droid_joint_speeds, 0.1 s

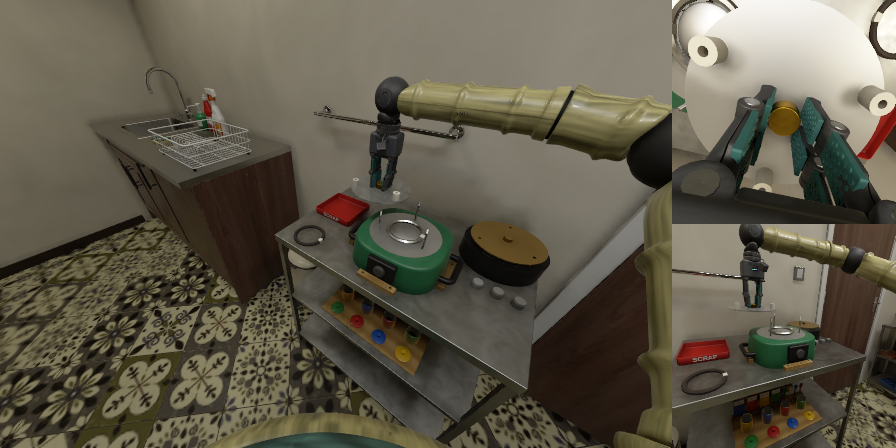R joints 118 27 76 87 114 90 -93, 788 -39 217, 0 0 -100, 50 87 0, 27. Torso joints 466. Camera 137 12 529, 79 11 -60, 14 -99 0

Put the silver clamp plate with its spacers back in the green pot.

[0.12, 0.39, -0.02, 0.52, 0.00, -0.02, 0.13, 1.00, 0.000]
